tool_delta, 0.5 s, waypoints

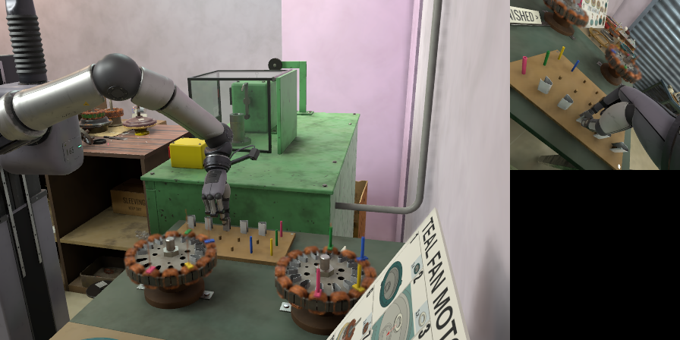R -83 417 930, 16 99 -5, -29 0 -96, 2, tips 12 27 105, 14 46 106, 6 37 61, -8 34 54. Base. Camera 449, -1 31 95, 100 3 0

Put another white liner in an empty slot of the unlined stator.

R509547416489504556498t500504499i501496499m500500500r500500500 B500500500
